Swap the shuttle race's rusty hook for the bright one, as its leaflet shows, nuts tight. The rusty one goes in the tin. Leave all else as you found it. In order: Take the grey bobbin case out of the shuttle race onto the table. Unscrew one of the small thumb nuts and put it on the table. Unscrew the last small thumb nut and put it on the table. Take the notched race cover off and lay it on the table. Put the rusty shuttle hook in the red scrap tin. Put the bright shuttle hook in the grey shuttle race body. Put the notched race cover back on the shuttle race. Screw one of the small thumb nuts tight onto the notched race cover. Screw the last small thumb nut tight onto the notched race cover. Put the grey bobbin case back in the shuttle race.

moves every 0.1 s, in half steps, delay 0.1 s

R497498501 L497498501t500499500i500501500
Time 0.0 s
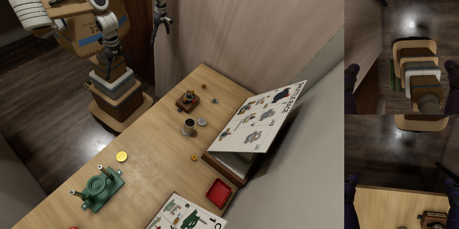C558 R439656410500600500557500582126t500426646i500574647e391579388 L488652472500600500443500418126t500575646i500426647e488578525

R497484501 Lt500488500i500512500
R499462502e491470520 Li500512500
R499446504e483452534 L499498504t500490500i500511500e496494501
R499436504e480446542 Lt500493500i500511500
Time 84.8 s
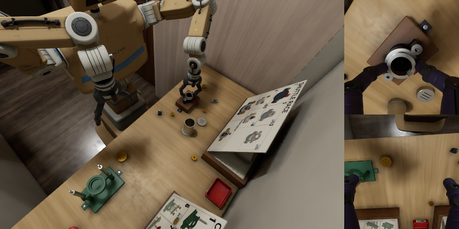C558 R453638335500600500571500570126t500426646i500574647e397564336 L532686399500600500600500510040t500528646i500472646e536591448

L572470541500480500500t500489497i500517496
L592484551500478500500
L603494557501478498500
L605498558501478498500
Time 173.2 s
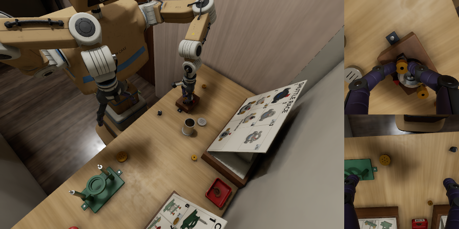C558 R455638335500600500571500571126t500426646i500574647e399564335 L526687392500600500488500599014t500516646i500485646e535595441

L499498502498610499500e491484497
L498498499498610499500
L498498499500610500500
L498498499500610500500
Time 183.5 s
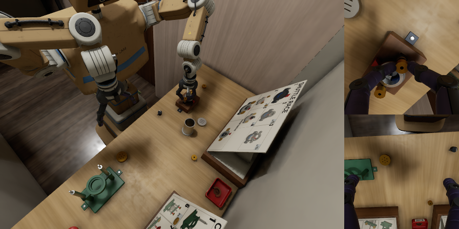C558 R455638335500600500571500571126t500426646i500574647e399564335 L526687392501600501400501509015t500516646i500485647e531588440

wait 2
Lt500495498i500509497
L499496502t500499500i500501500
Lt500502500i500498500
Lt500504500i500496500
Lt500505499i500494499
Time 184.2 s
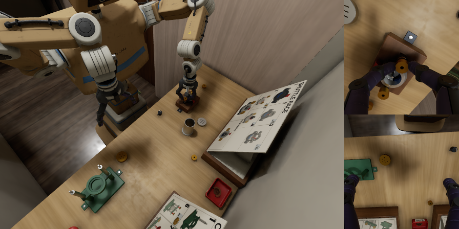C558 R455638335500600500571500571126t500426646i500574647e399564335 L526687392500600500401500513020t500519646i500483647e531588440

hold
Lt500502500i500497500
hold
L497498501500476500500
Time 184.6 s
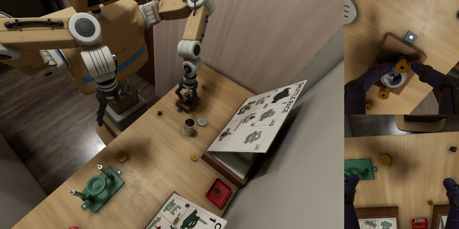C558 R455638335500600500571500571126t500426646i500574647e399564335 L526687392500600500401500513028t500523646i500478646e531588440

L497498501500432500500
L499498502500400500500
L499498502500392500500
L499498502500390500500
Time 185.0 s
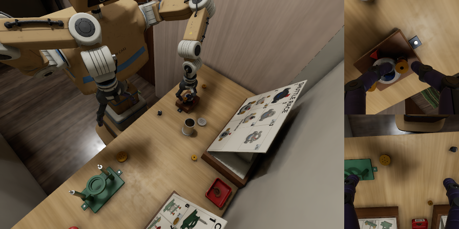C558 R455638335500600500571500571126t500426646i500574647e399564335 L526687392500600501413500450028t500523646i500478647e533591440

L499496502500390500500
L497498501500390500500
L497498503501390498500
L499498502501388498500
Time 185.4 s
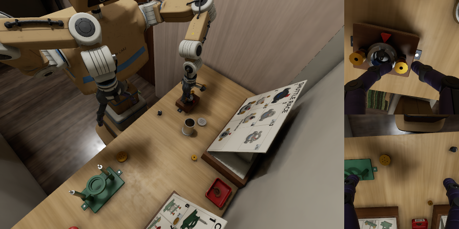C558 R455638335500600500571500571126t500426646i500574647e399564335 L526687392500600500477500403028t500523646i500478647e536596441

L497498501500390500500
L497498501500390500500e501502498
L499498502500390500500
L499496502500388500500e501504498
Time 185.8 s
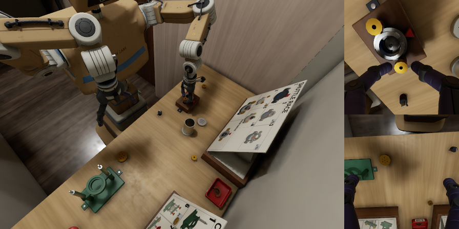C558 R455637335500600500571500571126t500426646i500574647e399564335 L526687392500600500557500418028t500523646i500478647e537598442

L497498501500390500500e497498497
L497496501500390500500
L497496501500392500500e497498497
L499498504500388500500
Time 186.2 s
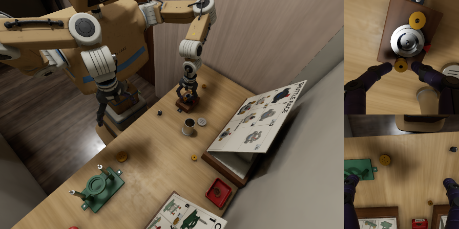C558 R455638335500600500571500571126t500426646i500574647e399564335 L526687392500600500599500486028t500523646i500478647e537597442

L499498502500388500500e501504498
L497498501500390500500e497496497
L497496501500392500500
L497496501499388502500e499500497
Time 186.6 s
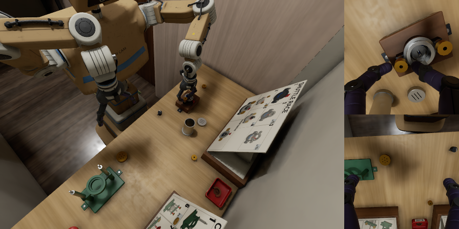C558 R455638335500600500571500571126t500426646i500574647e399564335 L526687392501600500577500564028t500523646i500478647e537598442

L499498502499388502500
L499498502500390500500e498502495
L499498504500392500500e495494496
L497496503500388500500
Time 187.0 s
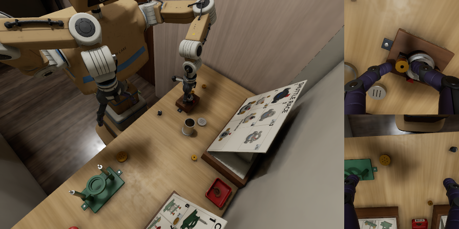C558 R455638335500600500571500571126t500426646i500574647e399564335 L526687392500600500505500600028t500523646i500478647e536597442

L497498501500388500500
L499498502500414500500e499506496
L497498501500458500500
L497496501500490500500
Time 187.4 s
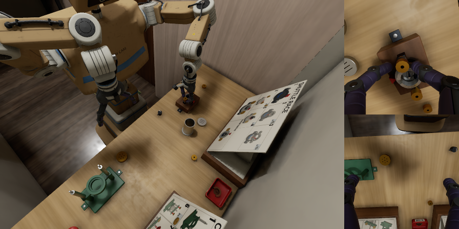C558 R455638335500600500571500571126t500426646i500574647e399564335 L526687393501600500448500586028t500523646i500478647e537598442

hold
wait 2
Lt500495500i500505500
L497498501
Lt500495500i500505500
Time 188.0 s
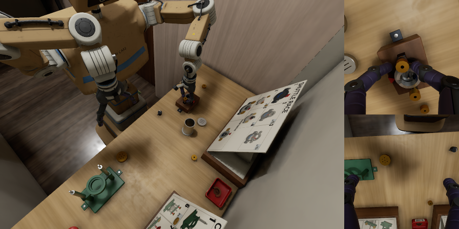C558 R455638335500600500571500571126t500426646i500574647e399564335 L526687392500600500447500585023t500520646i500480647e537598442

Lt500499500i500505500
Li500505500
Lt500499500i500501500
Lt500494498i500506498
Lt500489496i500512495
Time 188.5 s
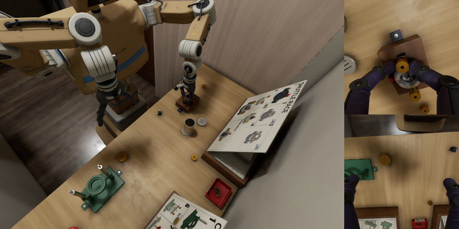C558 R455638335500600500571500571126t500426646i500574647e399564335 L526687392500600500447500585018t500519647i500484647e537598441

L499498502500508500500t500487495i500516493
L499498502500546500500
L497496501500588500500
L497496501500606500500e492484497
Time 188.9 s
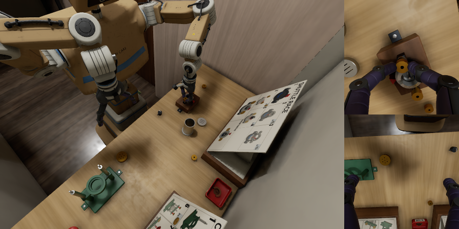C558 R455638335500600500571500571126t500426646i500574647e399564335 L526687392500600500469500595015t500517646i500485646e536597441

L499498502500608500500
L499496502500612500500e491482497
L499496502500610500500
L499496502498612499500
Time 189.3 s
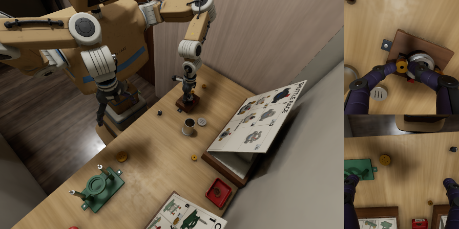C558 R455638335500600500571500571126t500426646i500574647e399564335 L526687392500600500549500587015t500516646i500485646e534593441

L499496502500610500500e489482496
L499496502500608500500
L499496502500608500500
L499496502500612500500e495496496
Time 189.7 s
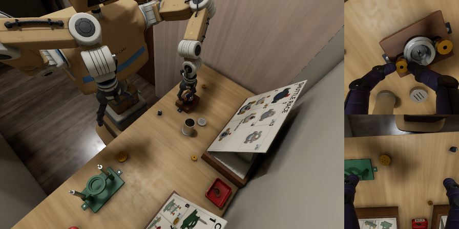C558 R455638335500600500571500571126t500426646i500574647e399564335 L526687392500600500597500524015t500516646i500485646e532590441

L499496502498612499500e499504496
L499496502498610499500
L499496502500608500500e496500494
L499496502500610500500e499506496
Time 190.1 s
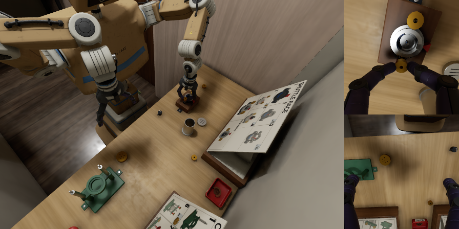C558 R455638335500600500571500571126t500426646i500574647e399564335 L526687393499600500582500443015t500516646i500484646e532589441

L499496502498610499500i500517493
L499496502498610499500e499502496
L499496502501610498500
L500496500500610500500e499504496
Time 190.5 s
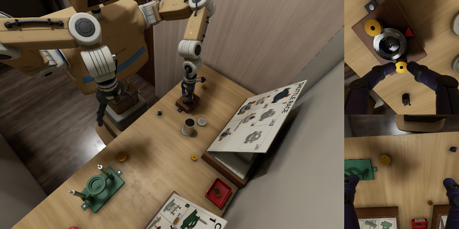C558 R455637335500600500571500571126t500426646i500574647e399564335 L526687393499600500514500401015t500516646i500485646e532589440

L500496500498610499500
L499496502498610499500e501504498
L499496502500610500500
L500496500500612500500e501506496
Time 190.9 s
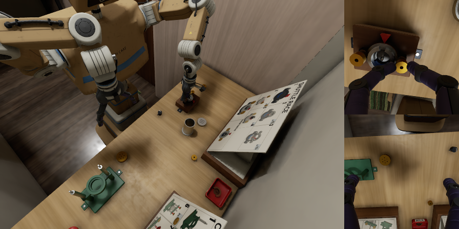C558 R455637335500600500571500571126t500426646i500574647e399564335 L526687393500600500437500422015t500516646i500485646e532589440

L498496499498612499500
L497496501498610499500
L497496501500604500500
L500496500500566500500
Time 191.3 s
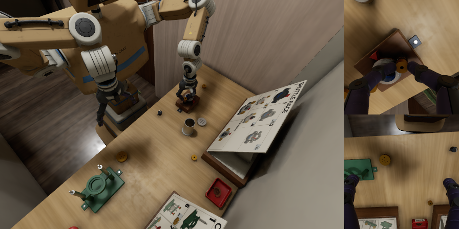C558 R455638335500600500571500571126t500426646i500574647e399564335 L526688393500600500400500494015t500516646i500485646e531588440

hold
hold
L497496501500500500500
Lt500492497i500512495
Lt500497499i500504499
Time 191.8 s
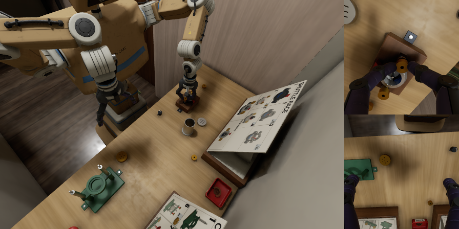C558 R455638335500600500571500571126t500426646i500574647e399564335 L526687393500600500401500513016t500517646i500485647e530587440

Lt500501500i500499500
Lt500503500i500497500
Lt500504500i500496500
hold
Li500497500
hold
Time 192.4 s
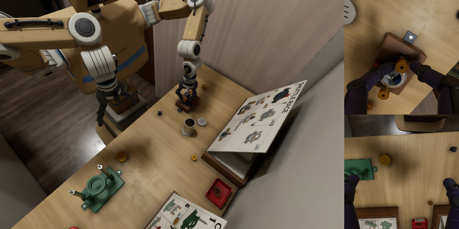C558 R455638335500600500571500571126t500426646i500574647e399564335 L526687392500600500401500513025t500521646i500480647e530587440

L499498502500492500500i500498500
L499498502500454500500
L497498501500412500500
L499498502500392500500
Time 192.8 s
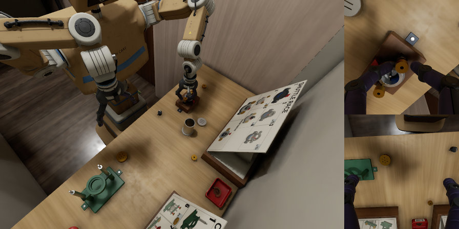C558 R455638335500600500571500571126t500426646i500574647e399564335 L526687392500600501400500490026t500522646i500479647e531588440

L499498502500388500500
L499498504500390500500
L499498502501392498500
L497498501501390498500
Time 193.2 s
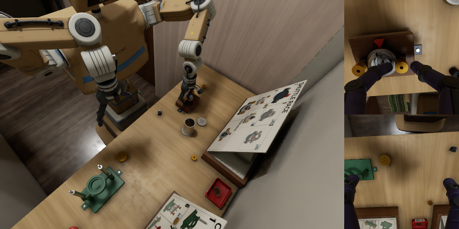C558 R455638335500600500571500571126t500426646i500574647e399564335 L526687393500600500441500419026t500522646i500479647e534593441

L497498501500392500500e505516498
L499496502500388500500
L497496501500388500500
L497498501500390500500
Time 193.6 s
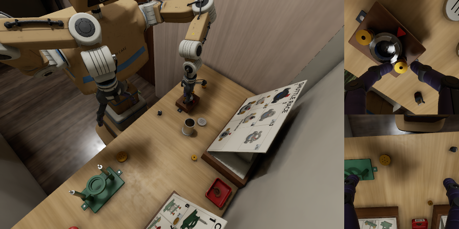C558 R455638335500600500571500571126t500426646i500574647e399564335 L526687392500600500519500402026t500522646i500479647e536596441

L497498501500390500500e499502497
L499498502500390500500
L499498504500392500500e497498497
L499498504500390500500e497496497
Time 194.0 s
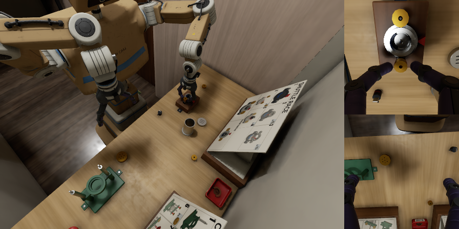C558 R455638335500600500571500571126t500426646i500574647e399564335 L526688392500600500590500457026t500522646i500479647e537598442

L497496501500390500500
L497498501500388500500e499504496
L499498502500388500500
L497496501500388500500e497498497
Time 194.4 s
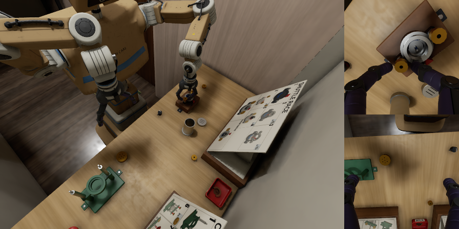C558 R455638335500600500571500571126t500426646i500574647e399564335 L526687392500600500593500537026t500522646i500479647e537598442

L497498501499388502500e497496497
L499496502500390500500
L499498502500390500500e499500497
L499498504500388500500
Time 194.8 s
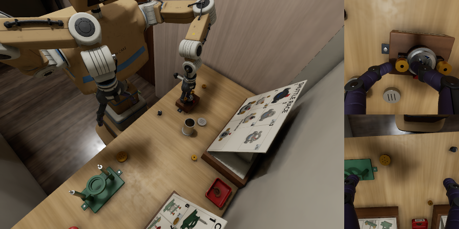C558 R455638335500600500571500571126t500426646i500574647e399564335 L526688392500600500536500593027t500522646i500479647e537598442

L497496501500388500500e499500497
L497498501500390500500e497496497
L497498501500398500500
L497498501500434500500
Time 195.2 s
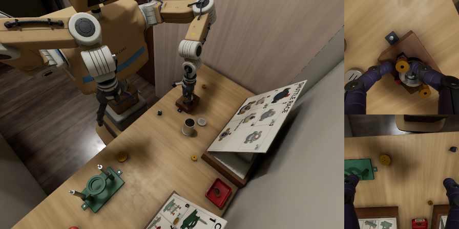C558 R455638335500600500571500571126t500426646i500574647e399564335 L526687392500600500457500590027t500522646i500479647e536598441

hold
hold
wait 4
L497496501
hold
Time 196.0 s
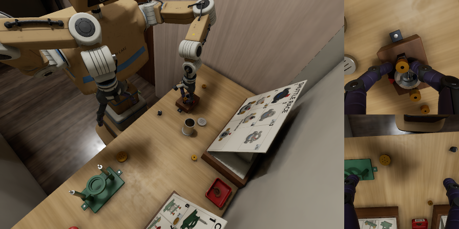C558 R455638335500600500571500571126t500426646i500574647e399564335 L526687392500600500448500585027t500522646i500479647e537598441

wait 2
Lt500495500i500505500
hold
Lt500495500i500505500
Lt500500499i500505500
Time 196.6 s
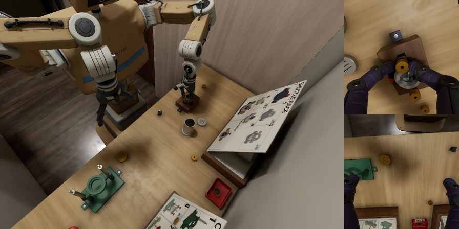C558 R455638335500600500571500571126t500426646i500574647e399564335 L526687392500600500448500585019t500518647i500483647e537598441

Li500505500
Lt500495498i500505498
Lt500488497i500512495
Lt500483494i500520491
L497498501500522500500t500483494i500521490
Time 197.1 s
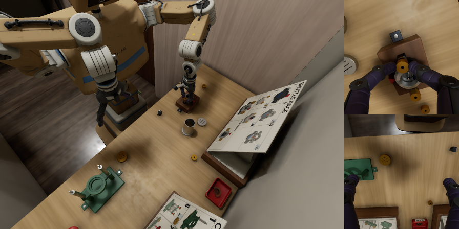C558 R455638335500600500571500571126t500426646i500574647e399564335 L526687392500600500448500585016t500517646i500485647e537598441

L497498501500566500500i500522490
L497496501500596500500t500486495i500519492e492484497
L499496502500604500500t500488495i500516493
L498498499500606500500t500486495i500519492
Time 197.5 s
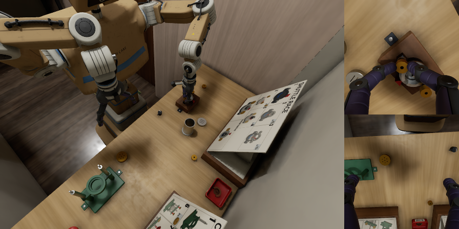C558 R455638335500600500571500571126t500426646i500574647e399564335 L526687392500600500496500600014t500516646i500485646e536596441

L498498499500608500500t500485494i500521491e491484497
L500496500498606499500t500484493i500522490
L500496500498608499500i500521490
L500498500500608500500e489484494
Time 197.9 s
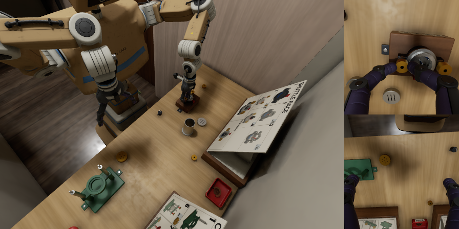C558 R455638335500600500571500571126t500426646i500574647e399564335 L526687392500600500562500579014t500516646i500486646e534593441

L498498499500606500500
L498496499500604500500
L498496499500606500500e497498497
L498496499500608500500
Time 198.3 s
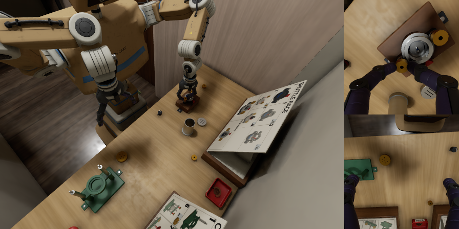C558 R455638335500600500571500571126t500426646i500574647e399564335 L526687393500600500600500500014t500516646i500485646e532590440

L498496499498606499500e501504498
L498496499498606499500
L498496499500608500500e499504496
L498496499500606500500
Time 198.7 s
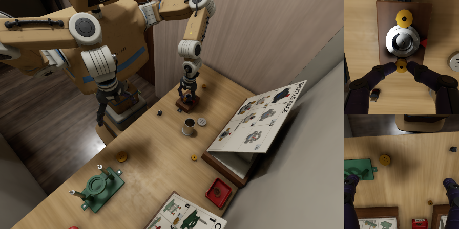C558 R455638335500600500571500571126t500426646i500574647e399564335 L526687393500600500570500428014t500515646i500485646e532590440

L498496499498608499500e503506499
L498496499498606499500
L497496501500606500500e498502495
L497496501500604500500
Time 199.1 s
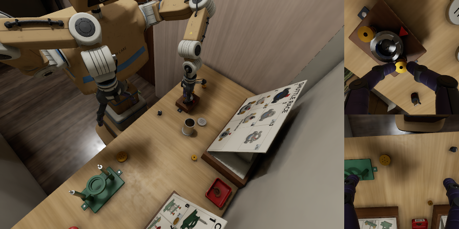C558 R455638335500600500571500571126t500426646i500574647e399564335 L526688392500600500497500400014t500515646i500484647e532590440

L497496501500606500500t500490496i500517493e501504498
L496496501500606500500t500493498i500514495
L495498502500606500500t500492497i500515494e499500497
L497498501498608499500t500491496i500516493e503504499
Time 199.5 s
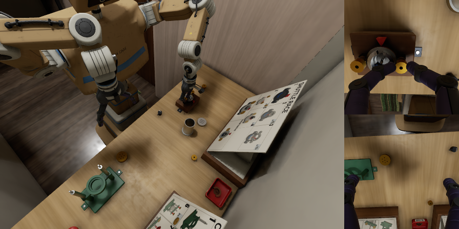C558 R455638335500600500571500571126t500426646i500574647e399564335 L526687392500600501426501433015t500515646i500484647e532589440

L498498499500606500500t500489496i500519492
L497498501500582500500t500491496i500516493
L497496501500540500500t500489496i500519492
Lt500488495i500520491
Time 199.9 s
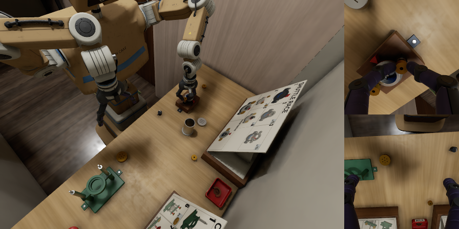C558 R455638335500600500571500571126t500426646i500574647e399564335 L526688392500600500400500492014t500515646i500485646e531588439

Lt500486494i500522490
Li500523489
L498498506500514500500
L498498506500542500500
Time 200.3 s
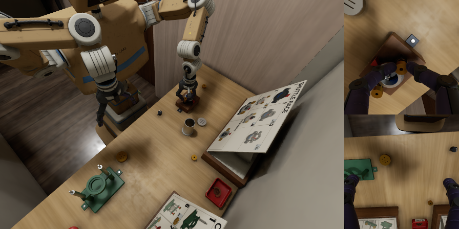C558 R455638335500600500571500571126t500426646i500574647e399564335 L526687392501600500400501496013t500515646i500485646e531588439

L499496508500546500500
L499498508502526501500
hold
hold
